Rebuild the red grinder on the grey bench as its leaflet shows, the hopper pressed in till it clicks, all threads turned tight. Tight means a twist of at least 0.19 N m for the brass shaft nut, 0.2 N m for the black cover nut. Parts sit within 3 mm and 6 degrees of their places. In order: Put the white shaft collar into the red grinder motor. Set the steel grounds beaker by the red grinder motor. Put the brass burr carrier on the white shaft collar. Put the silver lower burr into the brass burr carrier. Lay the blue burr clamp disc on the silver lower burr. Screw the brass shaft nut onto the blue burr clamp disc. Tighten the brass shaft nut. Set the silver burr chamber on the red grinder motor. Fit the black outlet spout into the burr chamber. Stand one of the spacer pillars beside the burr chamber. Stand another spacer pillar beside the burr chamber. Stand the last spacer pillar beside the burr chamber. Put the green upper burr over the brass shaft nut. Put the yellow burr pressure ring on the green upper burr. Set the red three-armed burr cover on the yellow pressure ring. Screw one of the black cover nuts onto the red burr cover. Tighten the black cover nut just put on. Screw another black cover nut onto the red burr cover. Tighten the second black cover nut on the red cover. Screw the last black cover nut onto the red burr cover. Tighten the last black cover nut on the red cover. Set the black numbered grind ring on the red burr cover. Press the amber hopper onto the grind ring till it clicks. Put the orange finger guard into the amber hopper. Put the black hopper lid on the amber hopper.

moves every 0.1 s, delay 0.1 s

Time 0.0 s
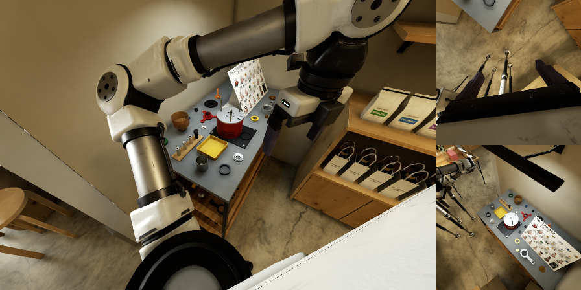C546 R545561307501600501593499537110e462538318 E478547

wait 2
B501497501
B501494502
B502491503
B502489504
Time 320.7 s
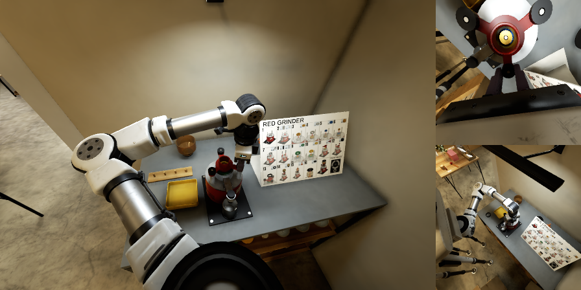C543 R525609337500600501526500596025e441565307 E504544

R502501499500556499500
R502501499500556500500e502506503
R501501499499556500500e500498500
R501501499499556499500
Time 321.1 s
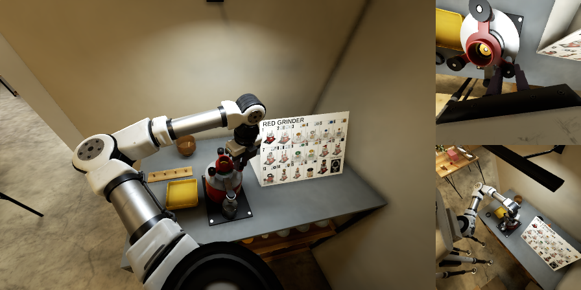C543 R525609337500600501593500537025e441565307 E504544

R501501499499556499500e499504500
R501501499499556499500e500496499
R501501499500556500500
R501501499500556500500
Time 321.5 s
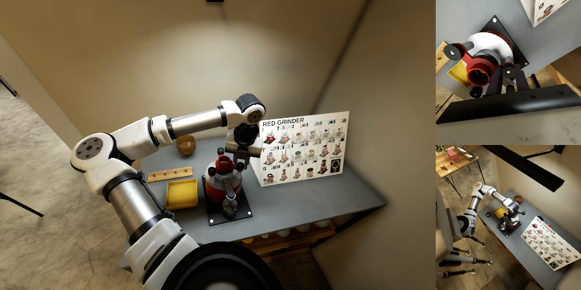C543 R525610337500600501591500458025e441565307 E504544

R501501499500552499500
R501500499499533499500
R501500499499513500500
hold
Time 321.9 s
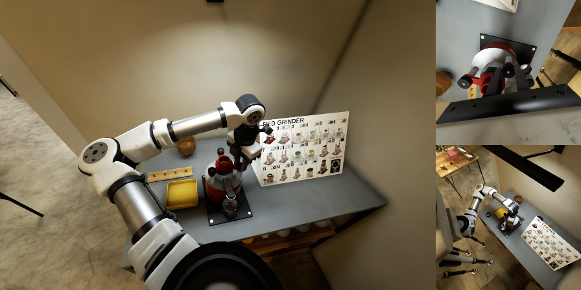C543 R525610337500600501560500420025e442569308 E504544

hold
R501500499500499500512
hold
R501500499500497500500
R501500499500493500500
R500500500500485500500
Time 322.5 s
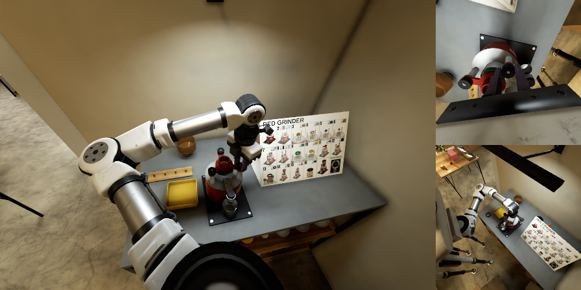C543 R526610337500600501561500421037e442569308 E504544

R499500500500475500500
R500500500500461500500
R500500500500450500500
R500500500500445500500
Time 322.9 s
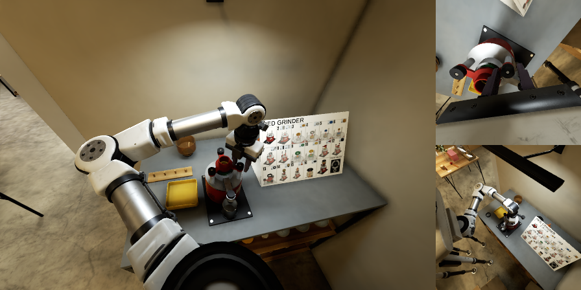C543 R526610337500600501589500455037e441565307 E504544

R499500500500444500500
R500500500500444500500
R500500500500444500500e500479493
R500500500500444500500
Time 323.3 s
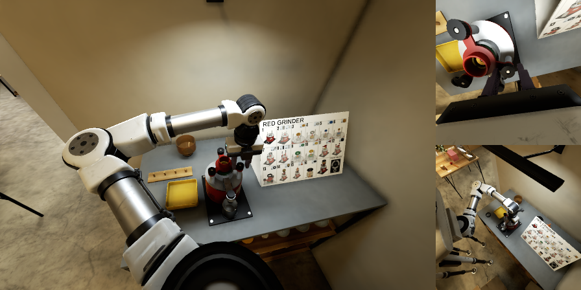C543 R526610337500600501594500534037e441557305 E504544

R499500500500444500500
R500500500500444500500
R500500500500444500500e501485494
R500500500500445500500e499497498
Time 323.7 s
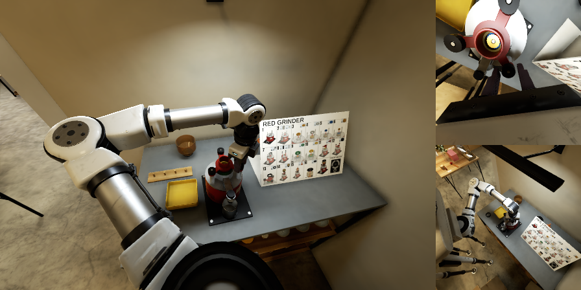C543 R526610336500600500539500592037e442549302 E504544

R500500500500445500500
R500500500500444500500e499502500
R500500500500444500500e499502500
R500501500500444500500e499507502
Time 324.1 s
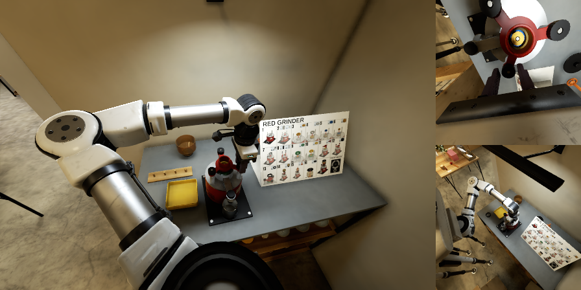C543 R525610337500600500460500591037e442549302 E504544

R500500500500444501500e499500500
R500500500500444500500e500501500
R500500500500444500500e500500500
R500500500500445500500e500498499
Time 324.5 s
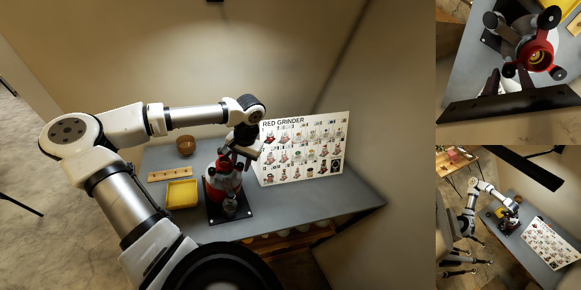C543 R525610337501600500406501533037e442549302 E504544

R500500500500445501500e500501501
R500500500500444501500
R500500500500444500500e501502501
R500500500500444500500e500501500
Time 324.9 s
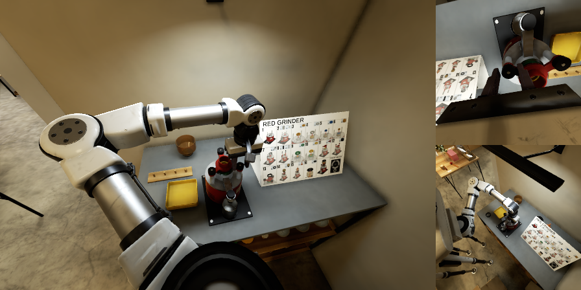C543 R526610337500600500411500454037e442549302 E504544

R500501500500444500500e500502501
R500500500500444501500e500499500
R500500500500448500500
R500500500500467500500
